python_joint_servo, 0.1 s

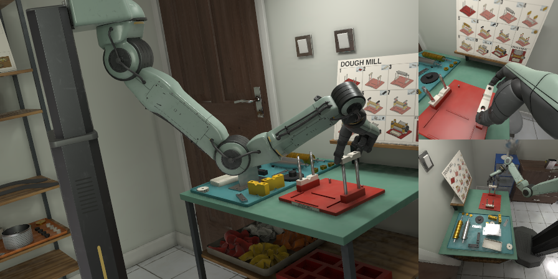R joints 35 35 82 45 -102 -23, 650 -190 919, -10 44 -89, 97 23 0, 53, tips 19 7 149, 19 104 150, 8 54 76, -14 51 68. Torso joints 590. Base. Camera -165 -1314 1300, 31 93 -20, 92 -35 -16
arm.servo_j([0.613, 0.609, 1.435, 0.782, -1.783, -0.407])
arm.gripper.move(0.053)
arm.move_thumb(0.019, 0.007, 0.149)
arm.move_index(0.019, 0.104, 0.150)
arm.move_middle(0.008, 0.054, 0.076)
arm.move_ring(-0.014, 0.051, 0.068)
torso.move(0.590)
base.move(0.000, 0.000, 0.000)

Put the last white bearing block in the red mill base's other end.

arm.servo_j([0.613, 0.602, 1.421, 0.780, -1.768, -0.421])
arm.gripper.move(0.037)
arm.move_thumb(0.020, 0.029, 0.148)
arm.move_index(0.021, 0.083, 0.149)
arm.move_ring(-0.013, 0.051, 0.068)
